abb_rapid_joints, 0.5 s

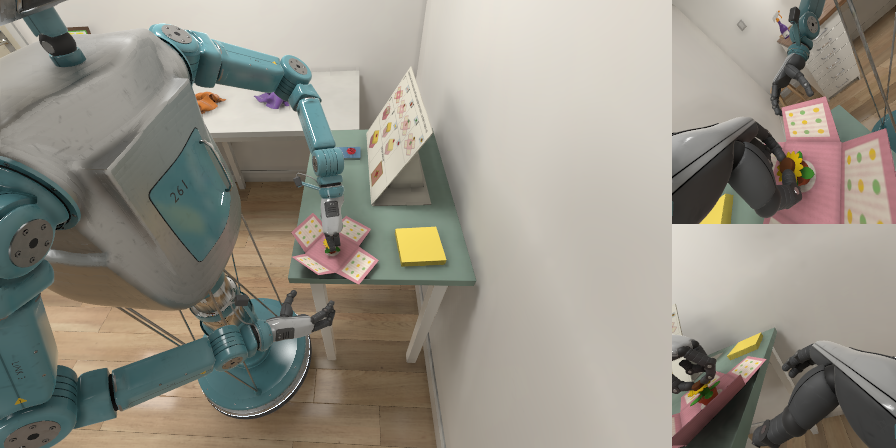R joints -16 27 -32 101 15 -2 72, 326 -66 23, 21 88 -42, 97 -26 -5, 85, tips 15 -3 124, 21 97 125, 4 97 125. L joints 60 44 -95 106 67 -35 -16, 366 98 48, 1 1 -100, -21 98 1, 8, tips 18 -30 107, 18 -61 108, 6 -44 65. Torso joints 386. Base. Camera 456 -419 715, -10 66 -75, 100 8 -6
T_ROB_R: MoveAbsJ [-15.7,26.5,-32.2,101.4,15.4,-2.2,72.0], vmax, fine, tool0;
T_ROB_R: g_MoveTo 85.0;
T_ROB_R: Set_thumb [15.1,-3.3,124.3];
T_ROB_R: Set_index [21.0,96.9,125.1];
T_ROB_R: Set_middle [4.2,96.5,125.3];
T_ROB_L: MoveAbsJ [60.3,44.3,-95.1,105.6,66.9,-34.6,-16.2], vmax, fine, tool0;
T_ROB_L: g_MoveTo 7.6;
T_ROB_L: Set_thumb [17.7,-30.2,107.1];
T_ROB_L: Set_index [17.9,-61.2,108.5];
T_ROB_L: Set_middle [6.4,-44.4,65.1];
Set_torso [385.9];
Set_base [0.0,0.0,0.0];

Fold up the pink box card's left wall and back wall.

T_ROB_R: Set_thumb [15.3,-3.4,124.4];
T_ROB_R: Set_index [21.1,97.1,125.1];
T_ROB_R: Set_middle [4.1,95.9,125.3];
T_ROB_L: MoveAbsJ [65.4,34.5,-94.8,88.8,104.1,-55.3,-78.1], vmax, fine, tool0;
T_ROB_L: g_MoveTo 0.0;
T_ROB_L: Set_thumb [17.2,-33.1,105.1];
T_ROB_L: Set_index [18.9,-55.6,106.3];
T_ROB_L: Set_middle [6.4,-43.9,65.8];
Set_base [0.0,-0.2,0.0];
